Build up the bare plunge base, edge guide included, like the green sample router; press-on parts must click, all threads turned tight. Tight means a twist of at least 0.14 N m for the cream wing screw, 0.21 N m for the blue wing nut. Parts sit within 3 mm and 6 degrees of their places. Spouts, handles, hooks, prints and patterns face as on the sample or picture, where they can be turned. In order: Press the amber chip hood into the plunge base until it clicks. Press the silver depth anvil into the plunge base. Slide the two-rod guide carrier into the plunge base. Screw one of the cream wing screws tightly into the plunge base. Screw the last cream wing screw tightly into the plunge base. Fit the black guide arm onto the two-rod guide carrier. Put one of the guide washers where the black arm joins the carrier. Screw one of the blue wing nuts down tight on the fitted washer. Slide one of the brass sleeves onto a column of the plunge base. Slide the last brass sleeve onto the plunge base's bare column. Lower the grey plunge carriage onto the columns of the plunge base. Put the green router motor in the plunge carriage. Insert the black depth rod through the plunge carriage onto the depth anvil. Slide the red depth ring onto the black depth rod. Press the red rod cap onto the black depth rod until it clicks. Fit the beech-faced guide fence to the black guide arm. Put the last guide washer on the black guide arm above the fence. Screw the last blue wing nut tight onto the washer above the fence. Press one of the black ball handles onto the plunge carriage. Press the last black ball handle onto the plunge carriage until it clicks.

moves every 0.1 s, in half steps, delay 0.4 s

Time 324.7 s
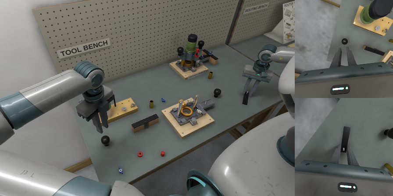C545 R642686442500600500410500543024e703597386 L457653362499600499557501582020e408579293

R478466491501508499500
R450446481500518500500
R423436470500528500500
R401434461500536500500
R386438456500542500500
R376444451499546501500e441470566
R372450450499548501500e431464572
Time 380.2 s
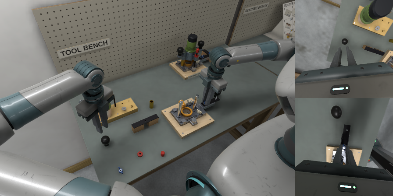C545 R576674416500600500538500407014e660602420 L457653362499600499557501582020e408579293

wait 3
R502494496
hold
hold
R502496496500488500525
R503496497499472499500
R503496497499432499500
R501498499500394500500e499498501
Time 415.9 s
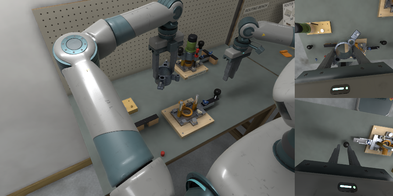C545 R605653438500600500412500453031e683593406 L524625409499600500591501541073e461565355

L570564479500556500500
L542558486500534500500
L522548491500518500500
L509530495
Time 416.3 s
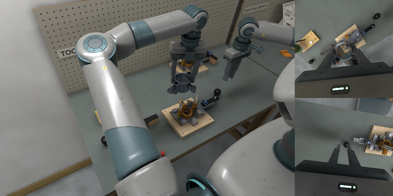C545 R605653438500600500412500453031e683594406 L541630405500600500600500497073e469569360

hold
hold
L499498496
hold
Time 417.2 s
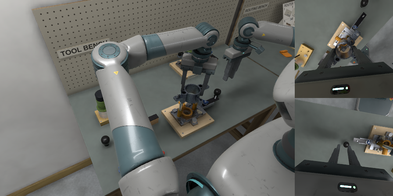C545 R605653438500600500412500453031e683594407 L550643402500600500596500471073e474578364

L497510500
L497510500
L499508499
L500508497
L500506497
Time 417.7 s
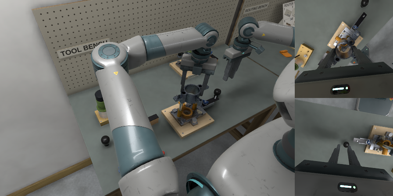C545 R605653438500600500412500453031e683594407 L550644403500600501596500471073e474578364

hold
hold
hold
L499516496e503508503
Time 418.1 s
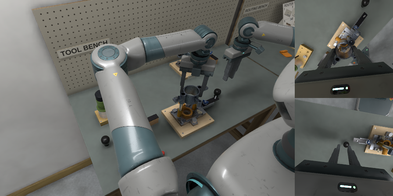C545 R604653438500600500412500453031e683594407 L550645403500600501596500471073e474579365

L499534496e500514503
L497550497e498526504
L499554499
L500548497
L500536497
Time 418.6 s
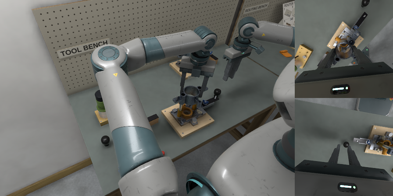C545 R605653438500600500412500453031e683593407 L550647403500600501596500471073e473581365

L500520497
hold
hold
hold
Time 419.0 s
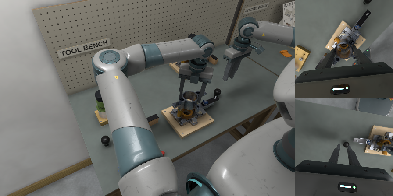C545 R605653438500600500412500453031e683594407 L550655403500600501596500471073e473584365

hold
L499500496500500500510
L499500496500500500509
L499496496
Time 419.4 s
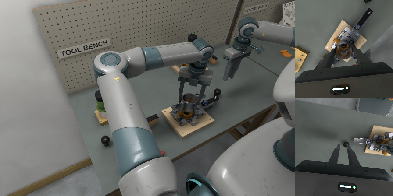C545 R605653438500600500412500453031e683593407 L550658403500600501596500471073e473586366

L500478497
L496458498
L479432498501494499500
L456418497500488500500
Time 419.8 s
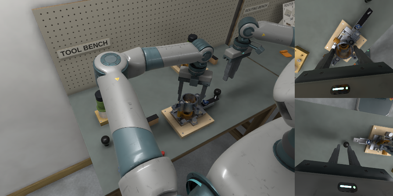C545 R605653438500600500412500453031e683593407 L550658403500600500596500471082e473586366

L419422498500476500500
L388438497500468500500e421464456
L366454499500460500500e406472445
L356466497500456500500e403478440
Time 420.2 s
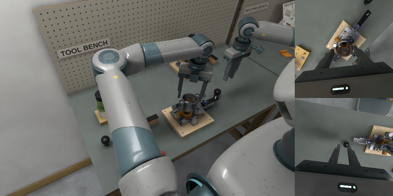C545 R605653438500600500412499453031e683593407 L548649403500600501596500473082e471581364

L353474497500456500500
L353476497500456500500
L353480497500456500500
L350482497499456501500e420502435
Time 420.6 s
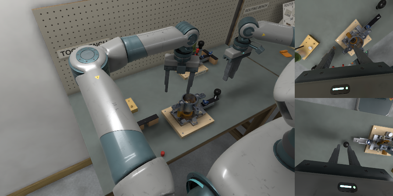C545 R604653438500600500412500453031e683593407 L531641403500600501599500490082e461577358

L350486497499456501500e428498434
L350488497499456501500e435500435
L351490499500454500500e440504438
L351492499500454500500e444508440
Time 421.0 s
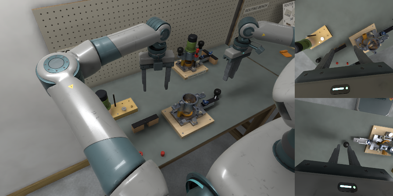C545 R605653438500600500412499453031e683594406 L504637403501600501598499518082e442576345

L351494499500456500500e451508444
L356498497500458500500e458506449
L367500498501462501500
L385502497501466501500
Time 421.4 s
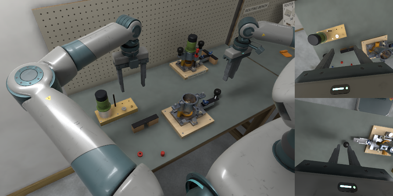C545 R604653438500600500412500453031e683594406 L480636404501600500590499543082e431576334

L411506498500474503500
L436510496500480503500
L462508497
hold
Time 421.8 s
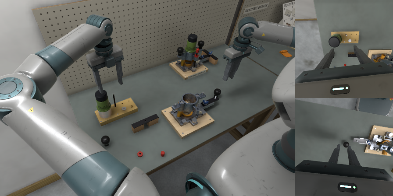C545 R604653438500600500412500453031e683594406 L458636404501600500579499562082e424577325

L494500497500498500500
hold
hold
L501518499500500500493
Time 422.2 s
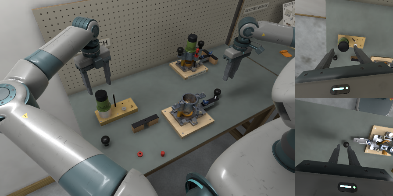C545 R604653438500600500412500453031e683594406 L449637404500600500573500568082e422578323

L501536499
L503558497
L500564497
L500560497e496530501
L499548496e498522504
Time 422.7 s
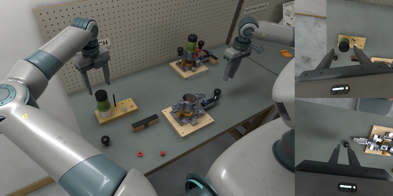C545 R605653438500600500412500453031e683594406 L449638404500600500573500569075e422578323

L500528497
R500498497
L500504497
hold
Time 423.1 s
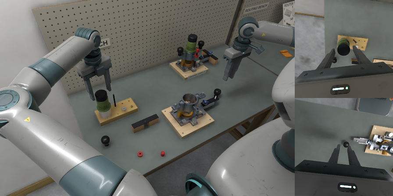C545 R604653438500600500412500453031e683594406 L450649404500600500573500569075e421584323

hold
hold
L500498497500502500460
L500498497500502500460
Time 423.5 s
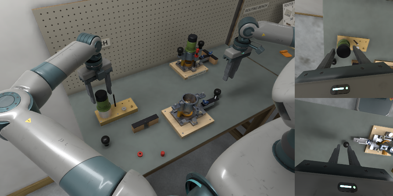C545 R604653438500600500412500453031e683594406 L450652404500600500573500569075e421585323

L500498497500500500460
L500498497500500500490
L500498497500500500490
L500498497501500499490
